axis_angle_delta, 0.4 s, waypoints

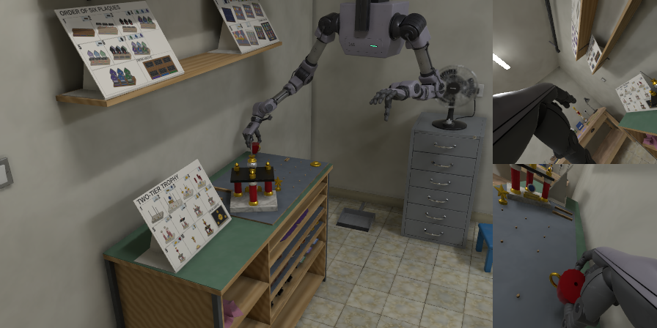R 378 -490 79, -1 15 -99, 100 -9 -2, 32, tips 14 14 113, 24 78 113, 5 44 64, -12 41 57, -27 38 52. L 420 286 427, 76 4 -65, -65 20 -73, 96, tips 15 12 123, 26 -105 124, 5 -106 125, -16 -106 122, -40 -102 103. Base. Camera 2152 1161 975, -66 -64 -38, -68 73 -4

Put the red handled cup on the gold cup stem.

right position: 0.0 0.0 0.0; gripper: 1.7; thumb: 0.3 1.4 -0.2; index: -0.1 -1.4 -0.4; middle: 0.0 0.1 -0.1; ring: 0.0 0.2 -0.1; little: 0.0 0.1 -0.1
left position: 0.0 0.0 0.0
base: 1.1 2.1 -1.0
